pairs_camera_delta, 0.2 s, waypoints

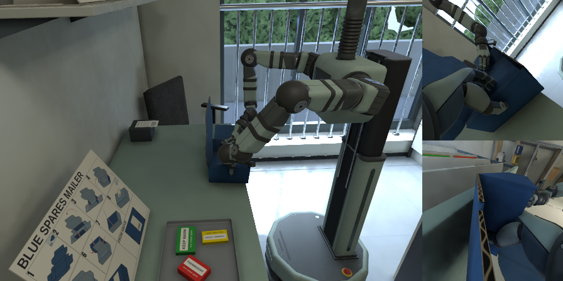R 63 24 1311, -80 54 26, 4 48 -88, 0, tips 13 31 104, 18 41 105, 3 41 104, -10 40 101. L 81 108 1105, 4 74 68, -6 68 -73, 42, tips 13 -11 105, 18 -65 105, 3 -65 105, -11 -62 102. Base. Camera 693, -2 -88 -48

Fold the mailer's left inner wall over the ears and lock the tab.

R: position x=+0 y=+1 z=+1 rotation rx=+0.2 ry=-0.3 rz=+0.6 thumb thumb_x=+5 thumb_y=+28 thumb_z=-13 index index_x=-3 index_y=-21 index_z=-12 middle middle_x=+0 middle_y=-4 middle_z=-2 ring ring_x=+1 ring_y=-7 ring_z=-4 | L: position x=+1 y=+5 z=+6 rotation rx=-5.2 ry=-0.2 rz=+0.7 grip=-13 thumb thumb_x=+0 thumb_y=-10 thumb_z=-1 index index_x=+0 index_y=+5 index_z=-1 middle middle_x=+0 middle_y=+2 middle_z=-1 ring ring_x=+0 ring_y=+0 ring_z=+0
